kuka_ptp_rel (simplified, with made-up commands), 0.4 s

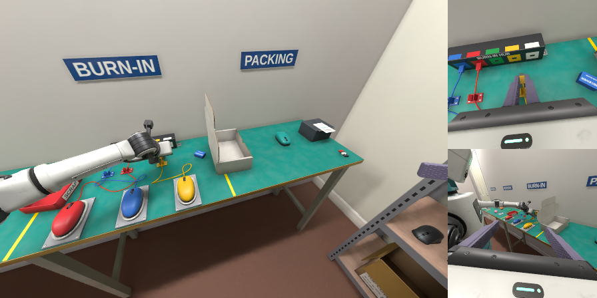R joints -28 47 74 123 -36 91 -25, 262 -313 1115, 40 90 -18, 86 -44 -26, 128. L joints 70 42 -80 89 -145 70 73, 669 279 829, 65 20 -73, 30 -96 0, 14. Torso joints 298. Camera 156 -1 1278, 78 -1 -63, -1 -100 0

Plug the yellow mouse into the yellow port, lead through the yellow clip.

L: PTP_REL {A1 -0.49, A2 -0.68, A3 -0.10, A4 -2.10, A5 -0.28, A6 -1.49, A7 -0.52}
L: GRIP(0.0)
